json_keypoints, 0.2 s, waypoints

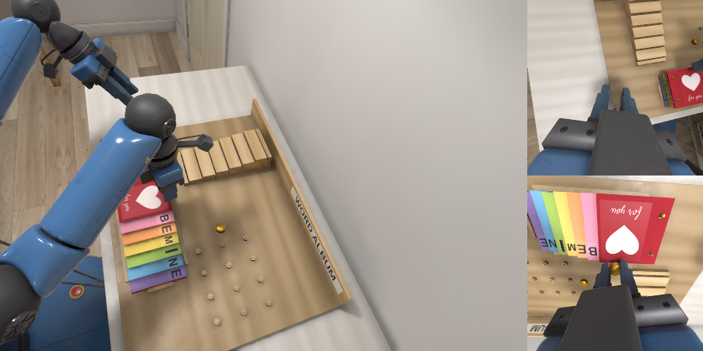R 450 91 88, 0 0 -100, -23 97 0, 21. L 414 342 144, 54 -19 -82, -34 -94 0, 24. Base. Camera 444 -284 692, 30 49 -82, 93 -34 14
{"right": {"points": [449.1, 90.7, 208.5, 454.3, 71.2, 88.4, 444.8, 110.6, 88.5]}, "left": {"points": [349.7, 365.3, 242.2, 406.4, 321.4, 143.5, 421.5, 362.5, 143.5]}, "base": [0.0, 0.0, 0.000]}

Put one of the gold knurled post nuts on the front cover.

{"right": {"points": [430.0, 133.5, 215.2, 435.1, 124.9, 95.2, 425.7, 142.6, 95.2]}, "base": [0.1, -0.1, 0.000]}
